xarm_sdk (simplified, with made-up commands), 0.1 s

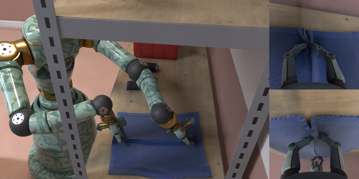R 496 57 641, 24 29 -93, -78 63 0, 1, tips 0 -4 93, 0 8 93. L 648 242 642, 42 52 -74, 77 -63 0, 9, tips 0 1 96, 0 -19 96. Camera 1021 -281 1341, -64 47 -61, 59 80 -1
right.set_servo_cartesian([496.1, 56.6, 641.4, -179.8, 22.1, -129.0])
right.set_gripper_position(13)
right.move_thumb(0.0, -4.2, 92.5)
right.move_index(0.0, 8.0, 93.2)
left.set_servo_cartesian([647.8, 242.1, 642.4, 179.9, -42.1, 50.8])
left.set_gripper_position(96)
left.move_thumb(0.0, 0.9, 96.2)
left.move_index(0.0, -19.4, 96.3)

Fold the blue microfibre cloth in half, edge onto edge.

right.set_servo_cartesian([496.0, 56.1, 640.7, -179.8, 22.0, -129.0])
right.set_gripper_position(0)
right.move_thumb(0.0, 20.2, 70.4)
right.move_index(0.0, -26.8, 58.3)
left.set_servo_cartesian([647.1, 243.3, 639.3, 180.1, -42.0, 50.8])
left.set_gripper_position(0)
left.move_thumb(0.0, -10.1, 88.2)
left.move_index(0.0, 0.1, 88.3)
